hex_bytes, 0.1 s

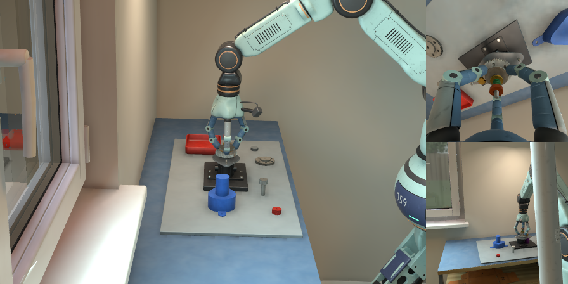R 57 672 1839, 0 100 1, -87 1 -49, 39, tips 0 -28 146, 23 13 146, -24 14 146. Base. Camera 781, 1 34 94, 100 -3 0

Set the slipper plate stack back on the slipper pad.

800800800800800800D308007DA80D83382680D7CD82680D800800800
